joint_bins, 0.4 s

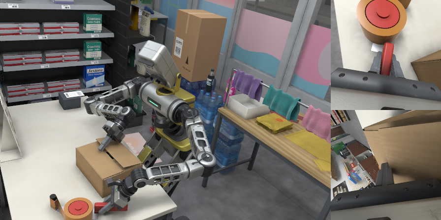R joints 75 8 -78 114 -157 97 -3, 461 72 120, 80 20 -56, -58 4 -81, 0. L joints 69 62 -72 84 -90 49 165, 589 318 22, 54 -35 -76, -54 -84 1, 22. Torso joints 269. Base. Camera 1046 1094 956, -61 -65 -46, -77 63 12

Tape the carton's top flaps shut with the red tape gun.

128 128 128 128 128 128 128 0 136 129 131 131 129 138 132 1 128 128 128 128
